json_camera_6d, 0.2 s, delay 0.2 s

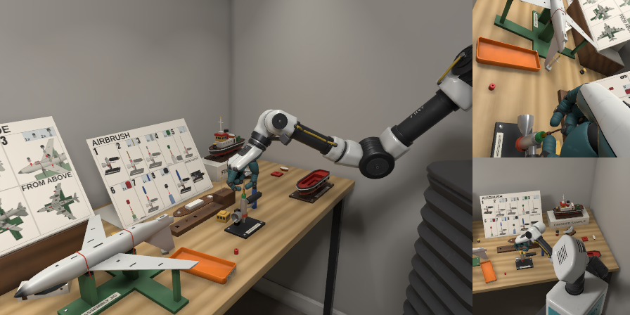R 19 100 1022, 0 95 31, -89 14 -44, 4, tips 18 33 106, 18 61 108, 6 43 74, -10 40 66, -21 39 60. Base. Camera 538, 0 -95 -31
{"arm": {"position": [0.019, 0.100, 1.022], "rotation": [0.463, 0.272, -0.844, -0.886, 0.143, -0.440], "gripper": 0.004, "thumb": [0.018, 0.033, 0.106], "index": [0.018, 0.061, 0.108], "middle": [0.006, 0.043, 0.074], "ring": [-0.010, 0.040, 0.066], "little": [-0.021, 0.039, 0.060]}, "base": [0.000, 0.000, 0.000]}

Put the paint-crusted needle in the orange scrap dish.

{"arm": {"position": [0.020, 0.102, 1.022], "rotation": [0.463, 0.271, -0.844, -0.886, 0.142, -0.440], "gripper": 0.000, "thumb": [0.018, 0.038, 0.106], "index": [0.018, 0.056, 0.108], "middle": [0.006, 0.043, 0.075], "ring": [-0.010, 0.040, 0.066], "little": [-0.021, 0.039, 0.060]}, "base": [0.000, 0.000, 0.000]}
